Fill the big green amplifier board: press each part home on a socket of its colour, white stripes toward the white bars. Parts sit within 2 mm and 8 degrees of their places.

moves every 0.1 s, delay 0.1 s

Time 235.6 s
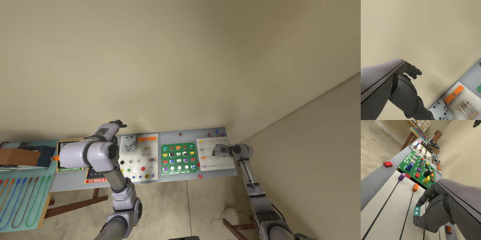C564 R560721288497600507401496510008t514530624i522562626m505544565r488542557l472540552e583650209 L423640293493600506495505400096t515512623i526395624m505394625r484394622l460398603e444653217 E494564

R498500501482500498500
R498500501482500498500
R499501501483500499500
R499501501483500499500
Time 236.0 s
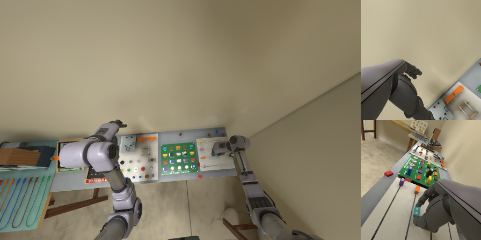C564 R559722287499598480401501510008t514531624i522562626m505544565r488542557l472540552e578651221 L423640293493600506495505400096t515512623i526395624m505394625r484394622l460398603e444653217 E494564

R499501501483500498500
R499501501482500498500
R499502502484500499500t501509498i499491497
R499503502488500499500t501508498i499492497m500500499
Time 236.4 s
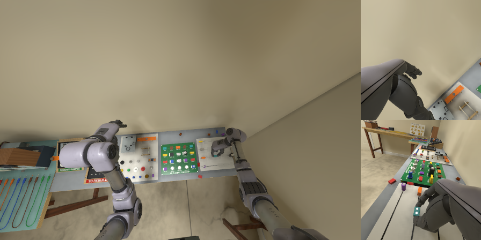C564 R559722286501588452401506509008t514531624i522562626m505544565r488542557l472540552e571648239 L423640293493600506495506400096t515512623i526395624m505394625r484394622l460398603e444653217 E494564

R499505501492500499500t502508498
R500507500i499492498
R500505500499500500500m500500501
hold
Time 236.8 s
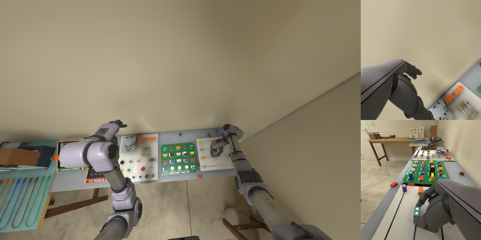C564 R559724286501582443401508509008t514531624i522562626m505544564r488542557l472540552e569645246 L423640293493600506495505400096t515512623i526395624m505394625r484394622l460398603e444653217 E494564

hold
hold
R501502500502502498500
R501503500503503498500
